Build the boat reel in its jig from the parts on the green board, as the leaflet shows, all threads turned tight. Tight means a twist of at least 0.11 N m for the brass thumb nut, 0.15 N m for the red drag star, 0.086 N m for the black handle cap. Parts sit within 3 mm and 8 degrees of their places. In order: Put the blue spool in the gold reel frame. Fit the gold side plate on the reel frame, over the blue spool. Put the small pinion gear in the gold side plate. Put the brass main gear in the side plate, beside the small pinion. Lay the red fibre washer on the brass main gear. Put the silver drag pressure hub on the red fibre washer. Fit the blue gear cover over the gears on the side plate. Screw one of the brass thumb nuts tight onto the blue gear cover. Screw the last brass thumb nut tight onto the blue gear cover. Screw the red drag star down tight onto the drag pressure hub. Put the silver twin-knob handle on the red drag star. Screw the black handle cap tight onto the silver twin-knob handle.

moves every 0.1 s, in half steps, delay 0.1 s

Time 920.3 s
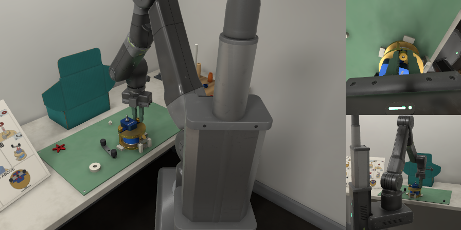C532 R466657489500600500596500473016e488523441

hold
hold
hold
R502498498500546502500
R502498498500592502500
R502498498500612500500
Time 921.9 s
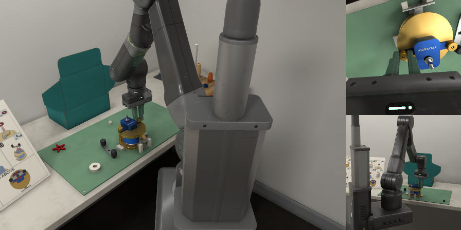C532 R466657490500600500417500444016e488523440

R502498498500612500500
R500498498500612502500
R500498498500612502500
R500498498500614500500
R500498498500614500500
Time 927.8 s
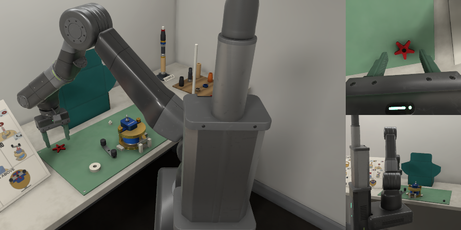C532 R389669465500600500427500432066e446546428

hold
R502498500
hold
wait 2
R502508500
R502520500
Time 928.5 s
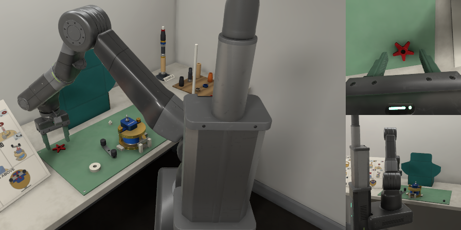C532 R389671465500600500427499431066e445547429

R502522500
R502518500
R502510500
hold
hold
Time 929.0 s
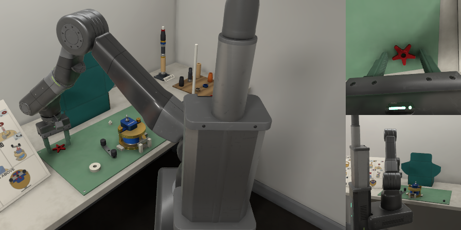C532 R389675465500600500427500431066e443550429

R502498498502500500472
hold
R502498498500500500500
R502498500
hold
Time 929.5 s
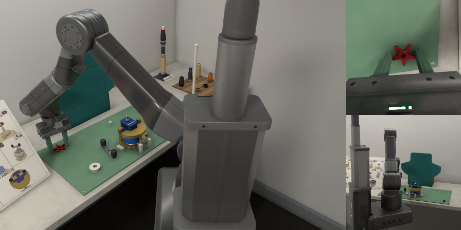C532 R389675465500600500427500431049e443550429

hold
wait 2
R506482501500496500500
R514462504500486500500
R537448511500460500500
R563444516500434500500
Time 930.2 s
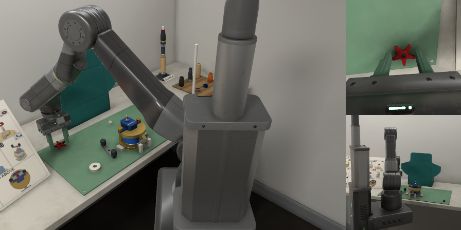C532 R391670466500600500433500426049e445547429

R576444521500418500500
R578450522500414498500
R578456522500412498500
R578458522500412500500
R580460524500412500500
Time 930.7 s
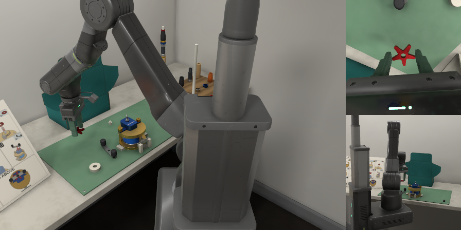C532 R409658471500600500495500400049e460534430

R578462522500412498500
R578464522502410498500
R578466522502410500500
R580468522500412500500
R578470522500412498500
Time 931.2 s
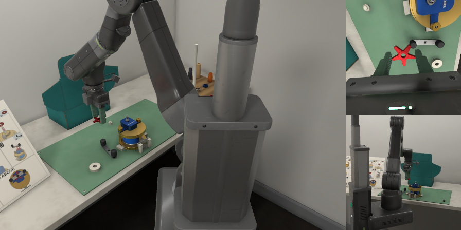C532 R431648477499600500575501433049e476524430

R578474522500412498500
R578476522500412500500
R574482521500418500500
R564490518500426500500
R543504511500450498500
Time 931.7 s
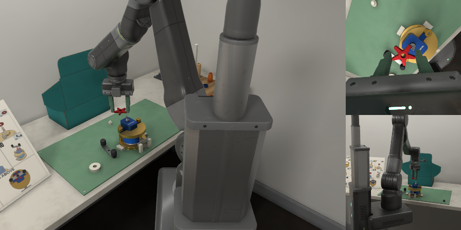C532 R451642483499600500600501505049e489519429

R524516505500474498500
R510514503500490500500
R504504500
hold
hold
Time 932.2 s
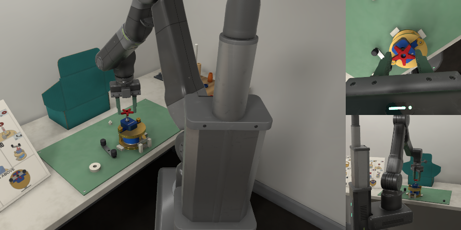C532 R456644485500600500597500523049e490519431

hold
hold
R501500494
R499502490
R499504490
R501506494
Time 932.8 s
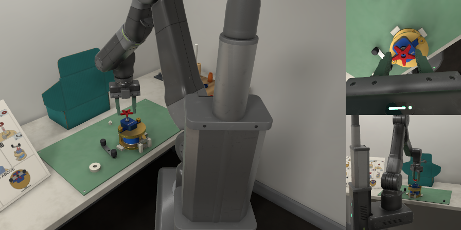C532 R455645483500600500597500523049e490518431

R502510498
R502510500
R502510500
R502510500502500500500
R502512498
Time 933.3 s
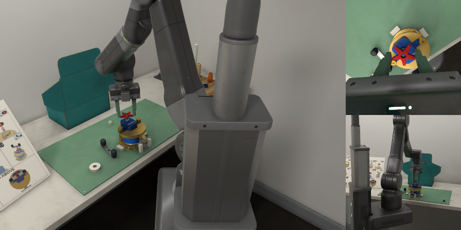C532 R455648483500600500597500523049e489519432

R502510498
R502510498
R502510500
R502510500
R502508500
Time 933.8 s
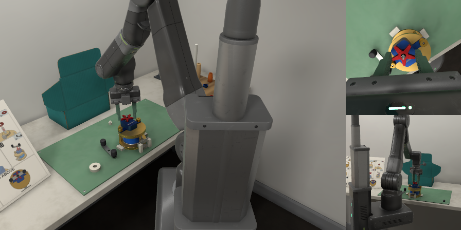C532 R456650483500600500597500523049e487520433

hold
R502500500
hold
hold
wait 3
R500500500500546500500
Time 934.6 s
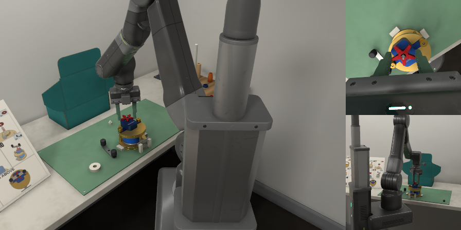C532 R456650483500600500597500523049e487520433

R500500500500592500500
R502500498500610500500
R502500498500612500500
R502500498500614500500
R502500498500614500500
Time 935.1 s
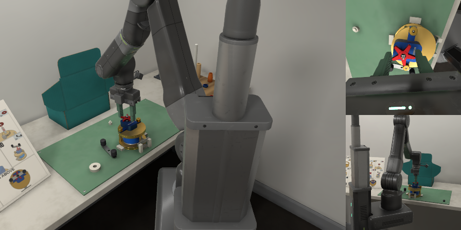C532 R455650483500600500582500443049e487520433

R502500498500612500500
R502500498500612500500
R502500498500614500500
R502500498500614500500
R502500498500612500500
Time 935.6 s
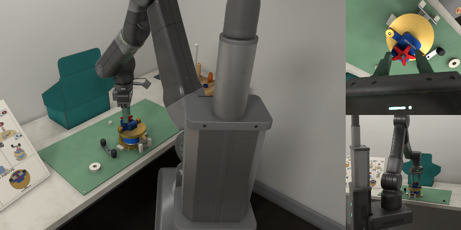C532 R455650483500600500492500400049e487520433

R502500498500612500500
R502500498500614500500
R502500498500614500500
R502500498500614500500
R502500498500612500500
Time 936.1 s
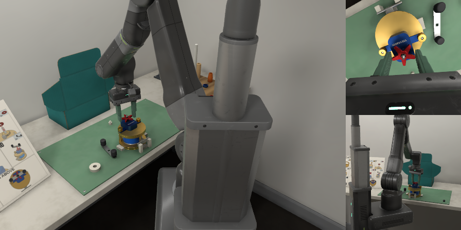C532 R455651483500600500410500456049e487520433

R500500498500612500500
R500500498500614500500
R500500498500614500500
R500500498500612500500
R500500498500612500500
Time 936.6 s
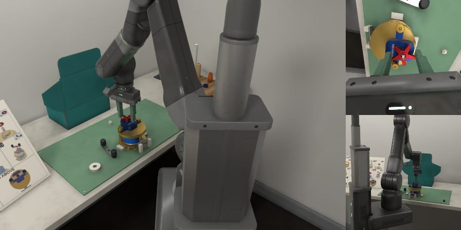C532 R456651483500600500417500555049e487520433

R500500498500614500500
R500500498500614500500
R500500498500612500500
R500500498500612500500
R500500498500606500510
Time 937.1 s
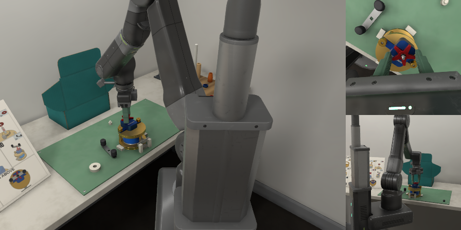C532 R456651483500600500495500600049e487520433

R500500498500576500508
R500500498500542500500
hold
R500500500500504500500
R502498500
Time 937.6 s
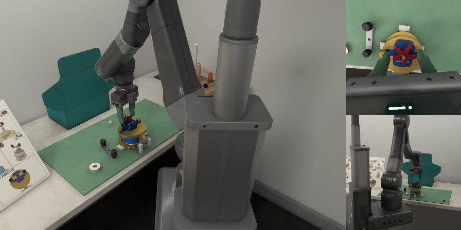C532 R455651483500600500551500586057e487521433

hold
hold
hold
R502498498500454502500
R502498498500408502500
R502498498502388500500
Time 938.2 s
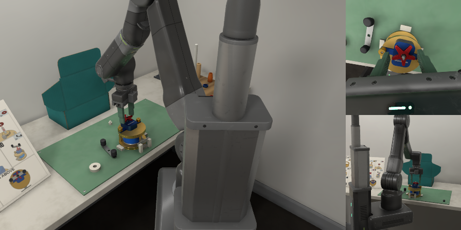C532 R455651483500600500531500595057e487520433

R500500500502386500500
R500500500500386500500
R502500500500388500500
R502498498500388500500
R502498498500388500500
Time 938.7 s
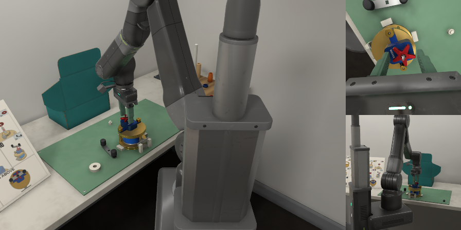C532 R455651483500600500434500575057e487520433

R502498500500386500500
R502500500500386500500
R502500498500388500500
R502498498500388500500
R502498498500388500500
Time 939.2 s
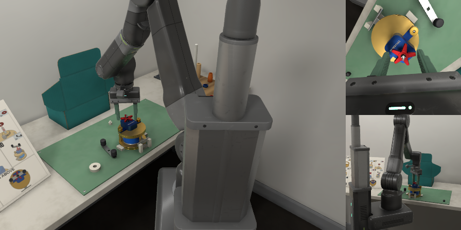C532 R455651483500600500402500481057e487520433

R502498500500386500500
R502500500500386500500
R502500498502388500500
R502498498502388500500
R500498498500386500500
